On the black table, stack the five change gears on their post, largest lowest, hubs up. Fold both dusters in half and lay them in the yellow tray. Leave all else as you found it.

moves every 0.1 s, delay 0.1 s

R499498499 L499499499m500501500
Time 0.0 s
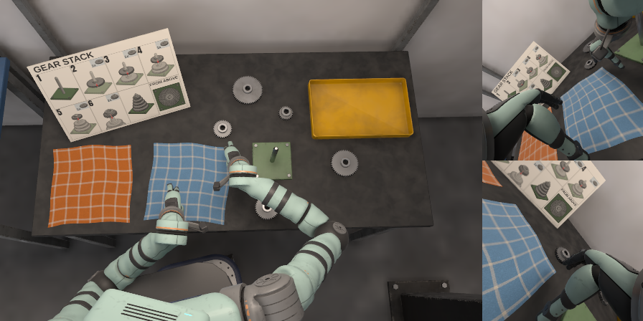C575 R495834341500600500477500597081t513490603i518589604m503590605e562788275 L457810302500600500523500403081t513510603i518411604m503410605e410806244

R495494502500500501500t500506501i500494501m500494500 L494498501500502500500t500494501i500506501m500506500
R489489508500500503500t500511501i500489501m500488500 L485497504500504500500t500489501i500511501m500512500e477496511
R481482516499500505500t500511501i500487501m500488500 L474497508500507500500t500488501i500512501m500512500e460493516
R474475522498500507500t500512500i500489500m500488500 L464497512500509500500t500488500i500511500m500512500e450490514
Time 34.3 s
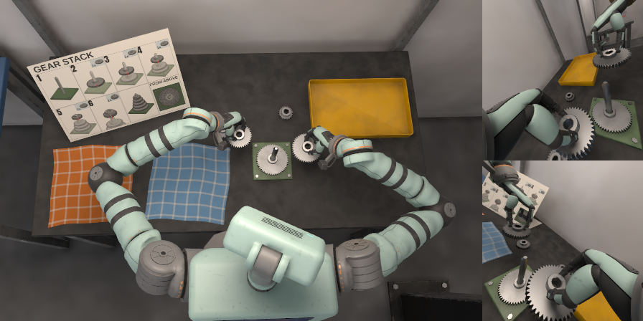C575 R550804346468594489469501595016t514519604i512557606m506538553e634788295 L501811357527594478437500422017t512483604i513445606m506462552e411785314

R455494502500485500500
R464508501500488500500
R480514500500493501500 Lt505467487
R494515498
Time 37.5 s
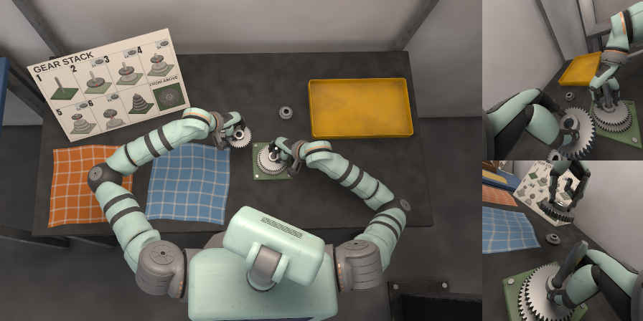C575 R530835347471594482448500585016t513518604i513556605m506538553e615814296 L501811357527594478437500422017t515483604i513445606m506462552e411785314

R500499499t502520495i503481494
R500501498t500502500i500498500
R500501498t500499500i500501500
Rt500499500i500501500
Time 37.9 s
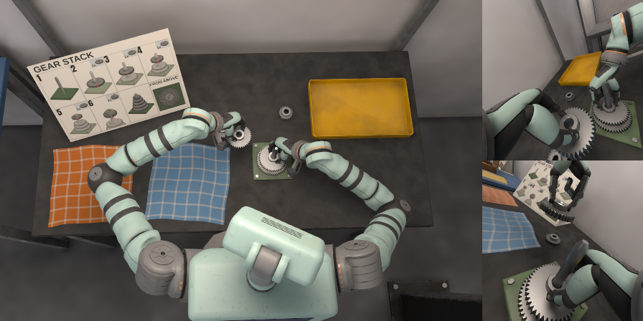C575 R530836347471594482448500585018t513517605i513558606m506538553e615814296 L501811357527594479437500422017t515483604i513445606m506462552e411785314

Rt500498500i500501500
Rt500498500i500502500
Rt500493499i500508499m500499503
Rt500491499i500512499m500500505 Lt500468488
Ri500512499m500500505
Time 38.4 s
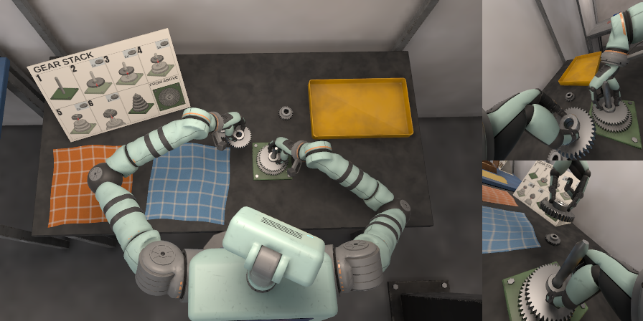C575 R530836347471594482448500585022t513515604i513560605m506537554e615814296 L501811357527594478437500422017t515483604i513445606m506462552e411785314

Ri500509499m500500505
Rt499497501i500506500m500499504
Rt499499501i500502500m500499504
Rt499506501i500493501m500500502
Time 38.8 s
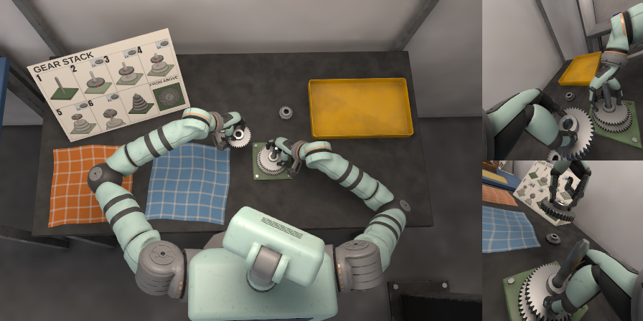C575 R530836347471594482448500585034t513508604i513573604m506537560e615814296 L501811357527594478437500422017t511483604i513445606m506462552e411785314

Rt500513499i501485500m500500498
Rt501521497i502479498 Lt506468488
R499500499t499499500i499502500m500500501
R500497500t499492501 L504495498
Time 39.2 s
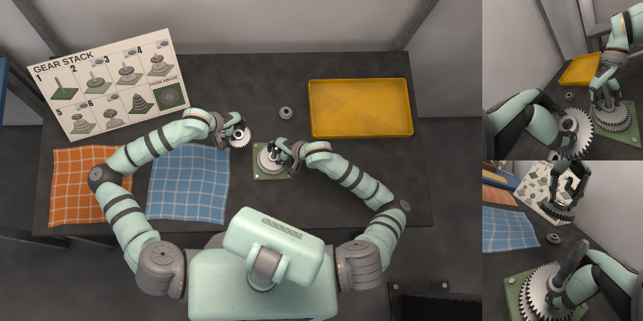C575 R530836346471594482448500585018t514518604i514560605m506536560e615814296 L501811357527594479437500422017t510483604i513445606m506462552e411785314

R502493501t498490501i498510501 L513489494
R508486504t499495500i500504500 L524483490
R516478508t500499500 L535477485
R523475515501501500500i500499500 L543475482
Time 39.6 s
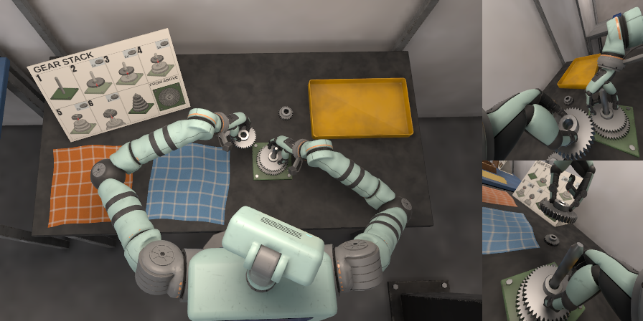C575 R531833348471594482448500585031t513509605i512569605m506536562e617812297 L507808355527594478437500422017t511483604i513445606m506462552e414783317

R527480525500503500500t500501500i500499500 L547477482
R526490535500505500500 L541488484
R523503542500507500500e494499508 L527506489t506468488i506533484
R519511546500508500500 L514516493
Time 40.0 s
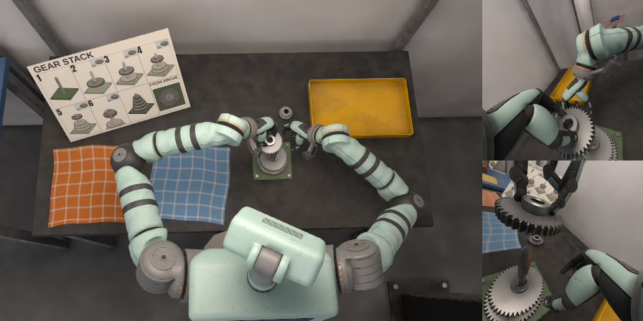C575 R542826359470594483451500587030t513510605i513568605m506536562e621805300 L526800348526594479437500422017t511483604i513445606m506462552e428778326

R518513547501509499500 L504516496
R516512542501509499500 L499513498
R512510532501507500500 L499511498
R508506520501505499500 L499512498
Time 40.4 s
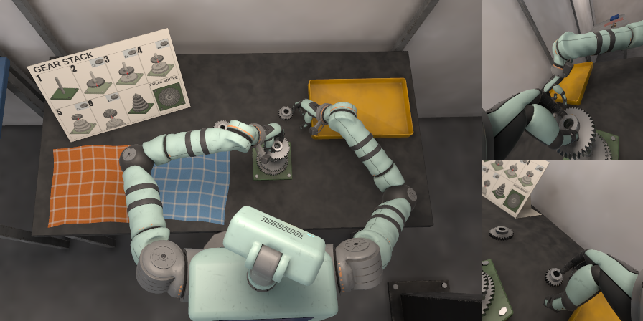C575 R550832379468594486462501593030t513510605i513568605m506536562e616805305 L530808347527594478437500422017t513483604i513445606m506462552e431783326

R503502508501502499500 L499518499
L499524499
L499529499e502524491
L500529499
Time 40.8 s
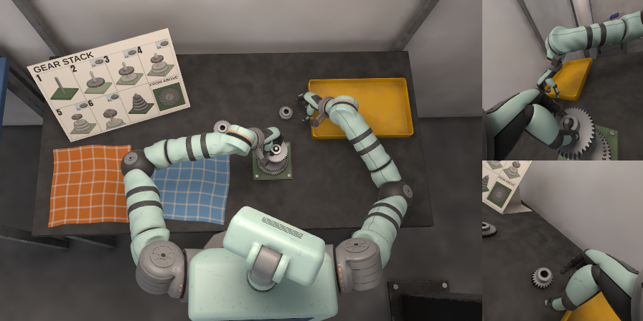C575 R552833385468594488466500594030t513510605i513568605m506536562e614805307 L530817347527594478437500422017t514483604i513445606m506462552e431789323

L500526499
L499520499
L500511499
L500504499
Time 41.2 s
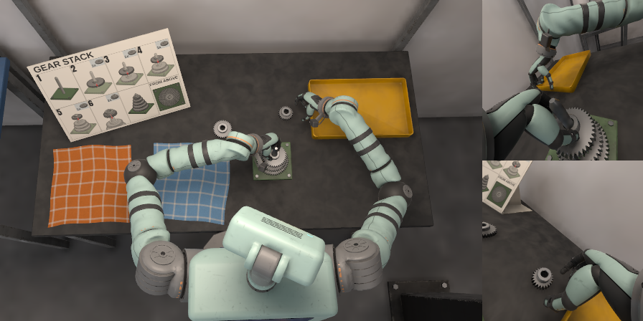C575 R552834385468594488466500594030t513510605i513568605m506536562e614805307 L530829347527594478437500422017t514483604i513446606m506462552e432798320

hold
hold
hold
hold
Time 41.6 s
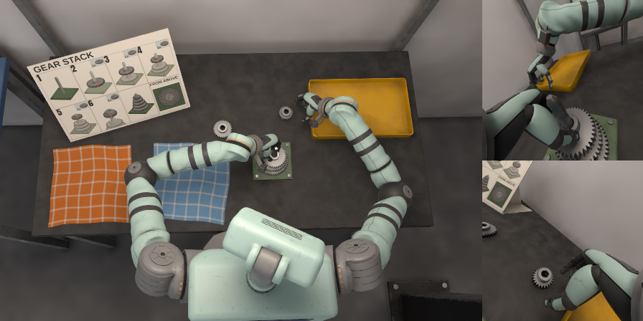C575 R552834385468594488466500594030t513510605i513568605m506536562e614805307 L530830347527594479437501422017t514484604i513446606m506462552e432798319

hold
L500500499t501472492i504526489
Lt500489498i501511497
Lt500501500i499500500
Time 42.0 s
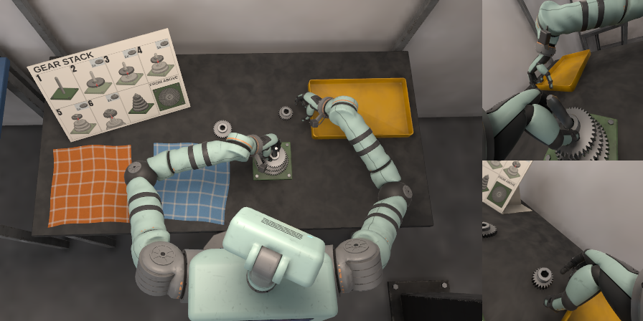C575 R552834385468594488466500594030t513510605i513568605m506536562e614805307 L530830347527594479437501422018t514484604i514446606m506462552e432798319

L500499498i499499500
Lt500501500i500498500
R499499499 Lt500501500i500497500
R495501501500502500500 L499499499t500503500i500494500m500500501
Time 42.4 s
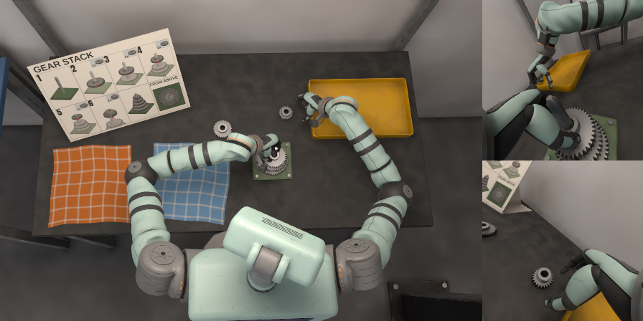C575 R552834385468594488466500594030t513510605i513568605m506536562e614805307 L530830347527594479437500422021t514487605i513444606m506462552e432798319

R491505502500505500500 L499498499t500507499i500486499m500501505
R485509504500507500500 L498495501t499506500i500484499m500502506
R481511506501508500500 L495490503t499502500m500501506
R483509505501507500500 L489482507t499498500i500498500m500500505
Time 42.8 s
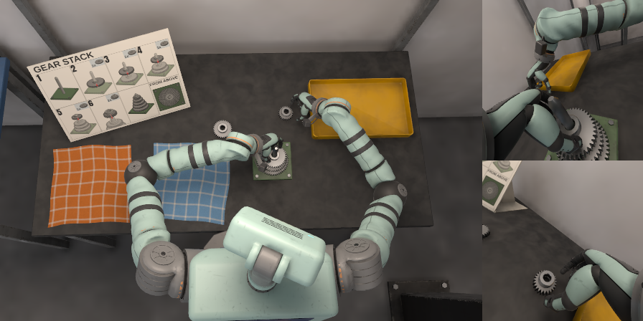C575 R548837387467594491474500596030t513510605i513568605m506536562e611807307 L529829347527594479437500422033t513493604i513430605m506464557e431798320

R487506503500506500500 L482477512500499500500i500503500
R493503501 L475479517500497500500m499500503
L469485520500493501500
L465498520500488501500m500500501
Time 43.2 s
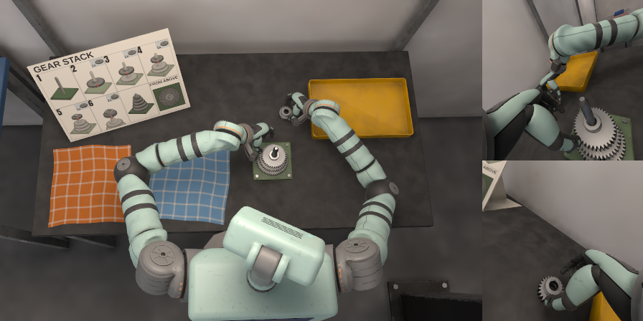C575 R543840388466594493480500598030t513510605i513568605m506536562e606810309 L521821354528594480440500420030t513490604i513431605m505464562e426792320

L464510519500485500500
L464515519500483500500
L465517518500483500500
L466518518500483501500
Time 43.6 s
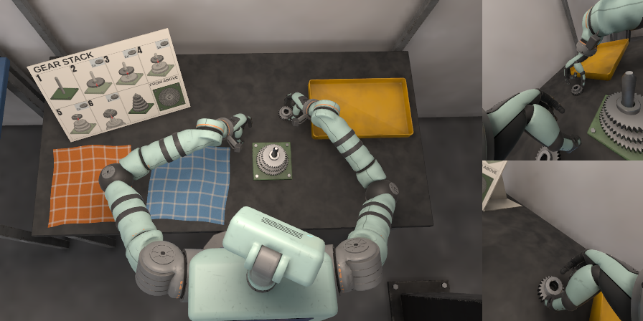C575 R543840388466594493480500598030t513510605i513568605m506536562e606810309 L505825363531594486460499408030t513490604i513432605m505464562e416792315

L466520517500483501500
L469522515501486501500
L474523513501490500500
L482519509500494500500
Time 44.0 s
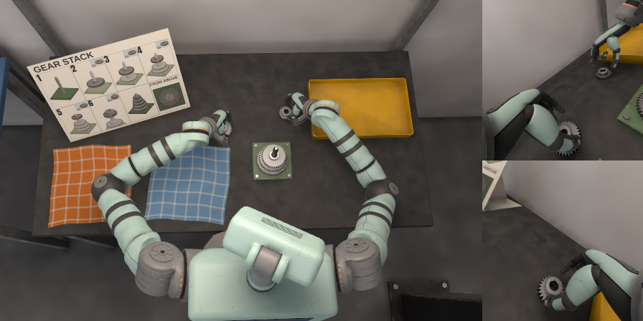C575 R543840388466594493480500598030t513510605i513568605m506536562e606810309 L491835371533594493482499402030t513490604i513432605m505464562e410796309

L489514505
L495507502
hold
R500498499
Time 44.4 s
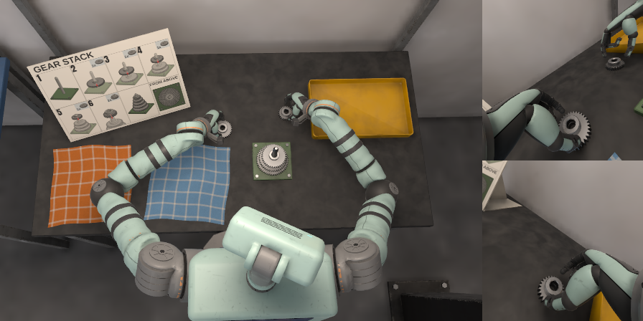C575 R543840388467594493480500598030t513510605i513568605m506536562e606810309 L487840373533594494485499401030t513490604i513432605m505464562e409798306

hold
hold
hold
L501498499
R501499499 L502497500
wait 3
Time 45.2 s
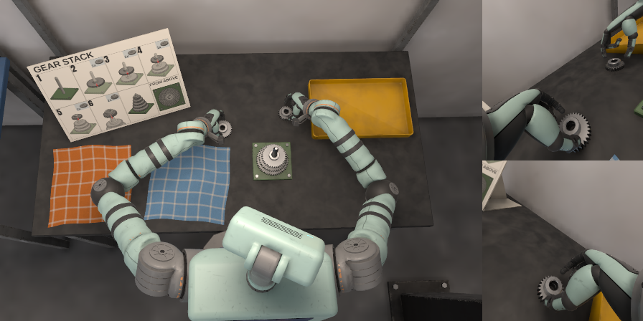C575 R543840388466594493480500598030t513510605i513568605m506536562e606810309 L487840373533594494485499401030t513490604i513432605m505464562e410798307

R499501500 L500501500501500500500
R498503501 L500504501
R498506501 L500508500
R499508500 L500509499
R500507499 L500507499
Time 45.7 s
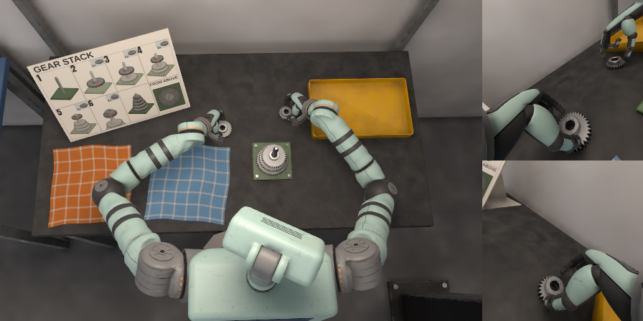C575 R543842389467594493480500598030t513510605i513568605m506536562e605811309 L487842374533594495485500401030t513490604i513432605m505464562e410799307

R500504498 L500505499
L500502499
R500499499
hold
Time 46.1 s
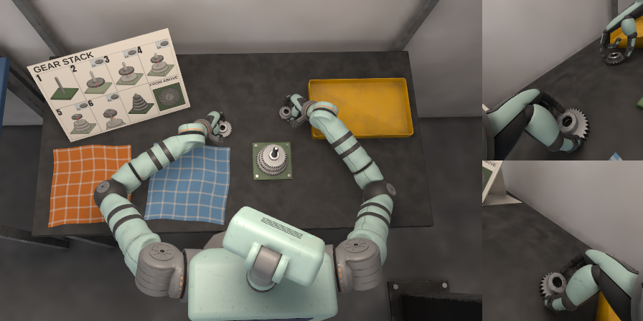C575 R543845389467594493480500598030t513510605i513568605m506536562e604812308 L487845374533594495485500401030t513490604i513431605m505464562e411801306

Rt500505500i500495500 Lt500495500
hold
Ri500495500 Lt500499500i500501500
Rt500504500i500495500 Lt501487499i501514499m500500499
Rt500505500i500495500 Lt502474495i503526495m500500497
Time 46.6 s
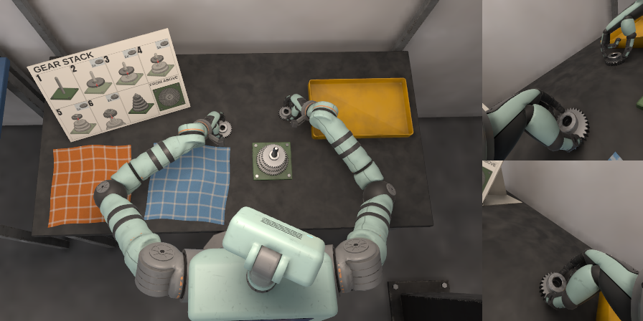C575 R543845389467594493480500598023t513514605i513563605m506536562e604812308 L487845374533594495485500401030t513489604i513431605m505464562e411801306

Ri500499500 Lt503465490i504535490
Rt500501500i500498500 L500499499m500500497
Rt501513497i502486497m500500499 Lm500500497
Rt502525492i504474491m500500497 L500499499501500499500
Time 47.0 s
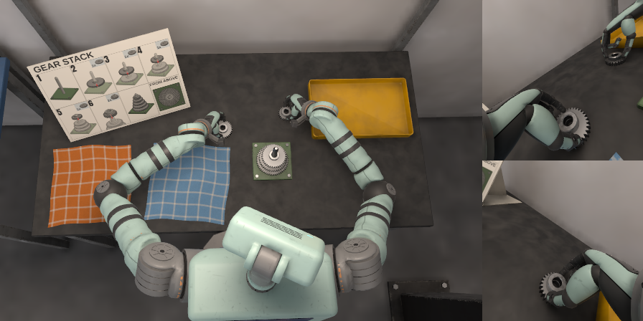C575 R543845389467594493480500598021t513516605i512563606m506536562e604811308 L487845374533594495485500401029t513489605i516432606m506464559e411801306

Rt503534487i505466486 Lm500500497
R500496499m500500497 L500497499
R500491499m500500497 L500492499
R500482497501499500500 L500484499t503469491i500531491m500500498
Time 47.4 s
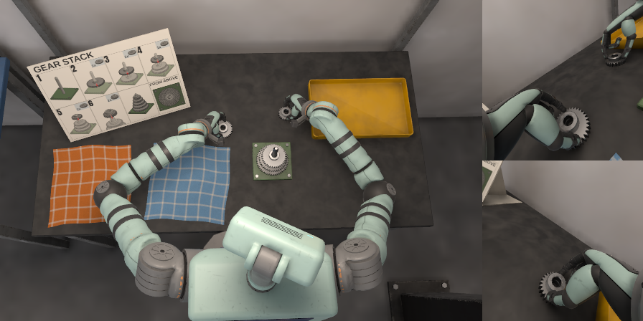C575 R543845389467594493480500598020t513517605i514562606m506537559e604811308 L487845374534594495485500401028t512489605i516432606m506464556e411801306

R502472492501498500500m500500497 L500477498t504467490i500533490m500500498
R507465484500496500500 L500477498t504466490i500534489
R511463475500493500500 L500481498i502534489m500499498
R514463469500491500500m500500498 L501486499t504465489
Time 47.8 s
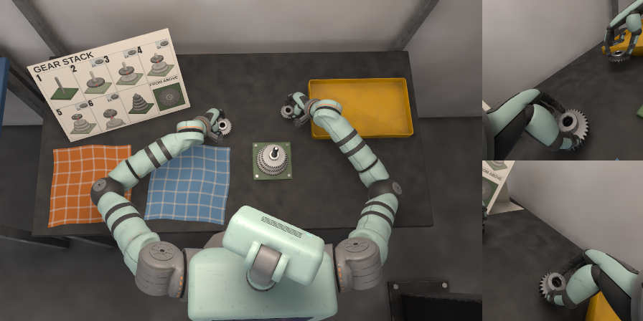C575 R544835386467594493477500597020t513517605i514562606m506537556e609808308 L487838374534594495485500401029t512489605i511432605m506464554e409798307

R515463465500490500500e526486488 L500493499
R515463465499490501500 L500496499
R515463465499490500500m500501498
R515463465500490500500
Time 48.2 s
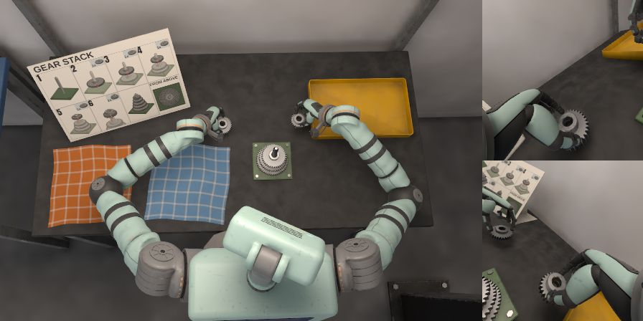C575 R551820372468594489464499593020t513517605i514562606m506537554e621801303 L487835374534594495485500401029t513489605i511432605m506463553e409796308

R515463464499490500500
R514467468499491500500
R511474475499493500500
R506483484499495500500
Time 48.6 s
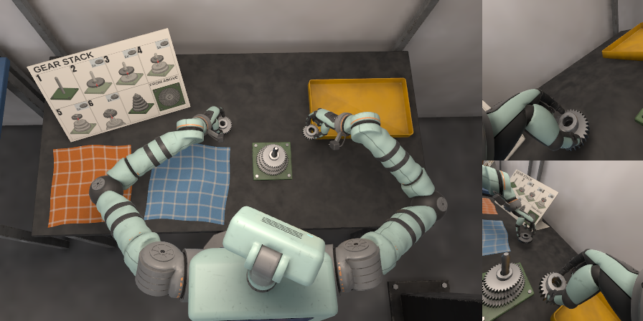C575 R557805357470594484452499588021t513517605i514562606m506538553e632791296 L487835374534594495485501401029t513489605i511432605m506463553e409796308

R502491493
hold
hold
hold
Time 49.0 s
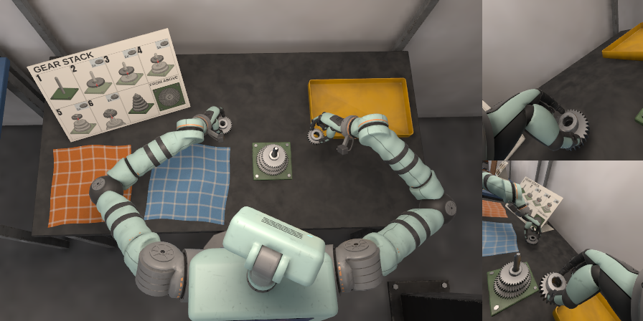C575 R559801353471594482448500585021t513517605i514562606m506538553e635787295 L487835374534594495485500401029t513489605i512432606m506463553e409796308

L499501498
L499506498
L499511499
L499514499
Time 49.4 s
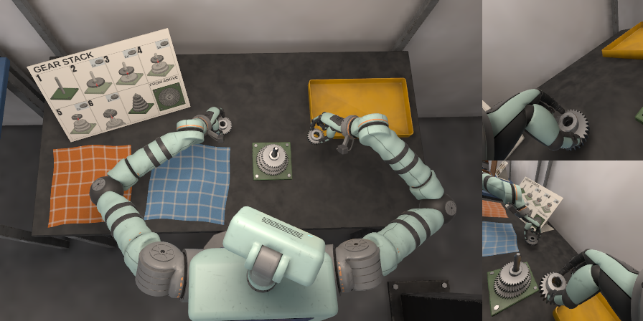C575 R559801353471594482448500585021t513517605i514562606m506538553e635787295 L487837374534594495485501401029t513489605i512432606m506463553e409797307

L500514499
L500512498
L500507498
L499504499t503466490
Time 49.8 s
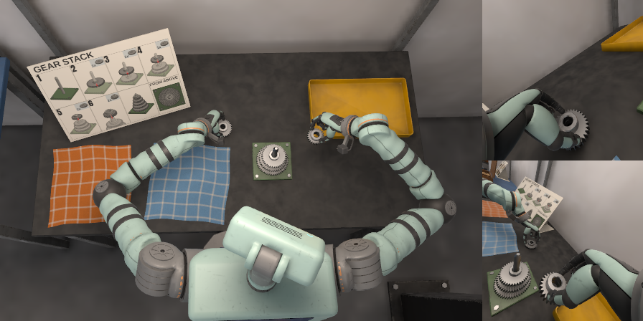C575 R559801353471594482448500585021t513517605i514562606m506538553e635787295 L487844374534594495485500401029t513489605i512432606m506463553e410801306

L499501499t502474494i504526494m500500502
Lt501491499i502510499m500501506
Lt499503500i500498500m500500507
Lt499505500i499497500m500499506
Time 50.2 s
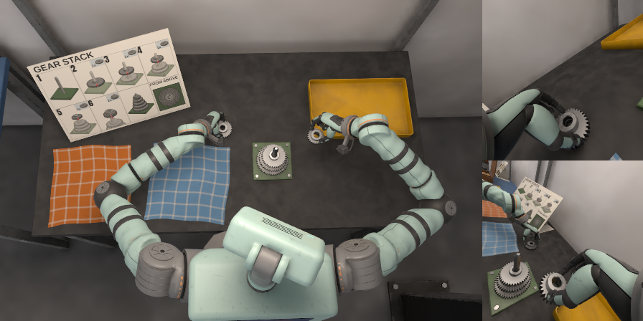C575 R559801353471594482448500585021t513517605i514562606m506538553e635787295 L487845374534594495485500401029t513489605i513432606m506463555e411801305

Li499496500m500500505
Lt500504499
Li500499500
Lt501500500
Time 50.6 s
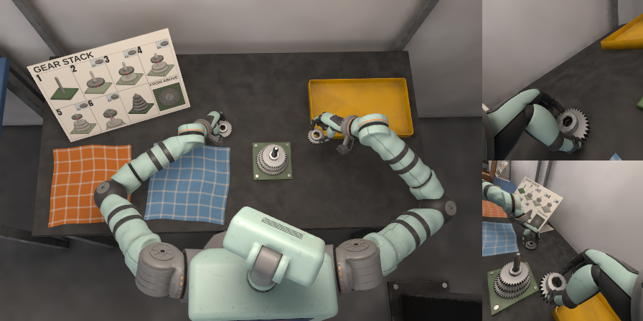C575 R559801353471594482448500585021t513517605i514562606m506538553e635787295 L487845374534594495485500401035t512493605i512428606m506463562e411801306

L500497499t500499500
L500496499
hold
hold
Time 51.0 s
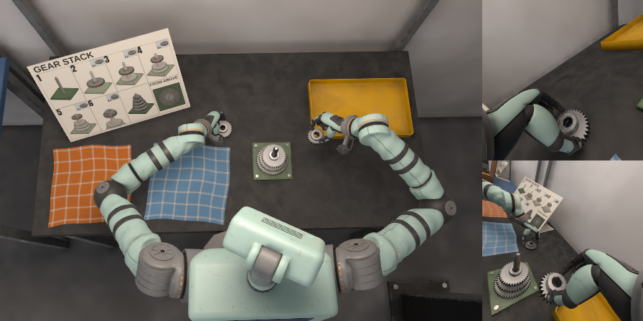C575 R559801353471594482448500585021t513517605i514562606m506538553e635787295 L487844374534594495485501401035t513493604i512428606m506463562e411801306

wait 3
L499498499
hold
hold
L499499499
L500500499499500500500t500497500
Lt500495500i500503499
Lt500495500
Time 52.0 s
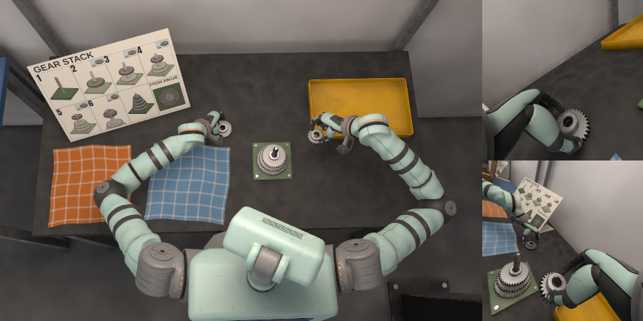C575 R559801353471594482448500585021t513517605i514562606m506538553e635787295 L487845374534594495485500401034t513492604i512428606m506463562e411801306

Lt500495500i500504500
Lt500501500i500505500
Li500505500
Li500505500
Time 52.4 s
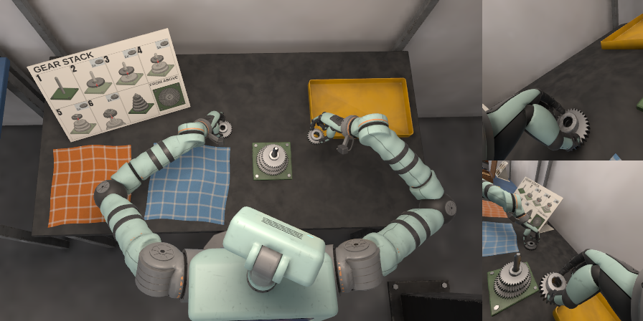C575 R559801353471594482448500585021t513517605i514562606m506538553e635787295 L487845374534594495485500401027t513488604i513434605m506463562e411801306

Li500505500
Li500505500
Li500505500
Li500505500
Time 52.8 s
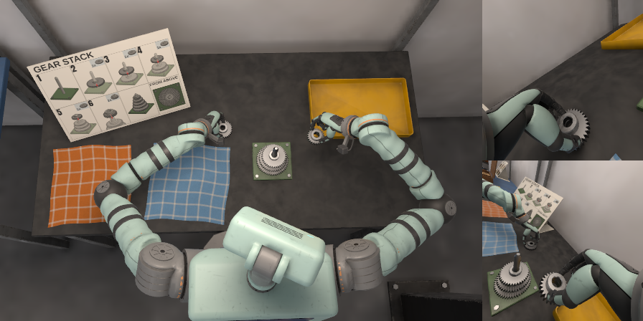C575 R559801353471594482448500585021t513517605i514562606m506538553e635787295 L487845374534594495485500401026t513490604i513440605m506463562e411801306

Lt500498500i500501500
Lt500489499i501508498m500500499
Lt502478496i503519494m500500497
Lt503469491i505529488
Lt503472491i505528488m500500497
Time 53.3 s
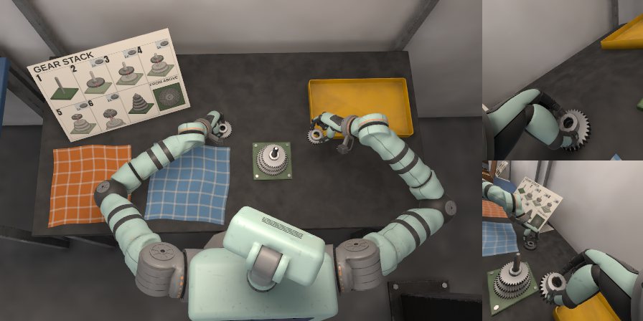C575 R559801353471594482448500585021t513517605i514562606m506538553e635787295 L487845374534594494485500401017t513483604i513444605m506463561e411801306

L499497499t503470490i506530486m500500497
L499493499t503469489i506530486
L499487499m500500497
L500480499i505529487
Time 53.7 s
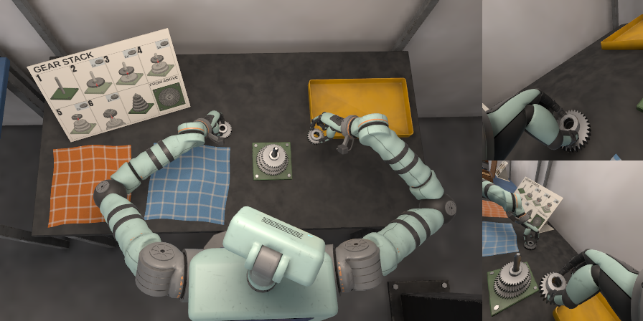C575 R559801353471594482448500585021t513517605i514562606m506538553e635787295 L487844374534594494485499401017t513483604i513445604m506463557e411801306

L500477499
L500478498i505529486m500500498
L499482499
L499490499
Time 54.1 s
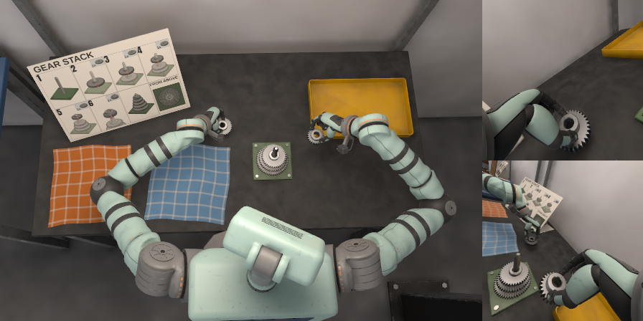C575 R559801353471594482448500585021t513517605i514562606m506538553e635787295 L487835374534594495485500401016t512483604i514445605m506463555e409797308

Lm500499498
hold
hold
L506490495500502500500
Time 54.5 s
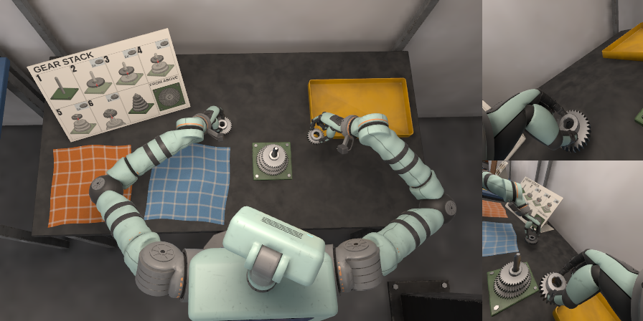C575 R559801353471594482448500585021t513517605i514562606m506538553e635787295 L487834374534594494485500401017t512483604i514445605m506462553e409796308

L514481490500505500500
L522471484501508500500
L528464480500510500500
L531462479500511500500t506468489
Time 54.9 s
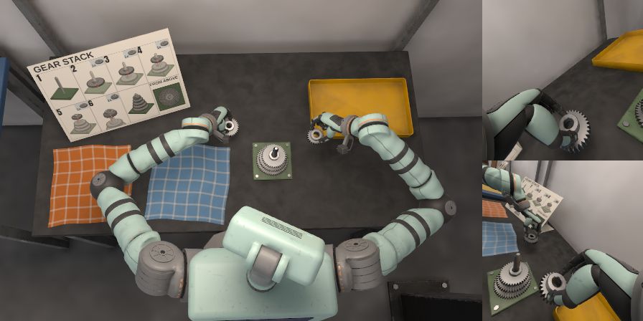C575 R559801353471594482448500585021t513517605i514562606m506538553e635787295 L495826369533594492477500403017t511483604i514445605m506462553e410793310

L531462479500512500500
L531462478500512500500
L532462478500512500500
L533465477500512499500
